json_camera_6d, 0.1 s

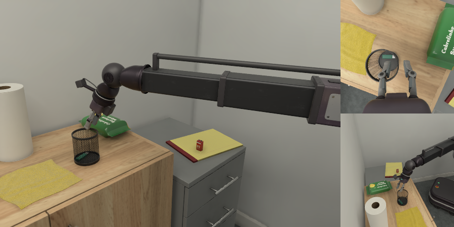R -258 33 910, -48 75 46, 34 -32 88, 28. Camera 601, 3 -93 -36
{"arm": {"position": [-0.258, 0.033, 0.910], "rotation": [-0.807, -0.582, 0.099, 0.342, -0.324, 0.882], "gripper": 0.028}}

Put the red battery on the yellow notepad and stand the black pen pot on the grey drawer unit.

{"arm": {"position": [-0.259, 0.058, 0.920], "rotation": [-0.807, -0.582, 0.099, 0.342, -0.324, 0.882], "gripper": 0.028}}
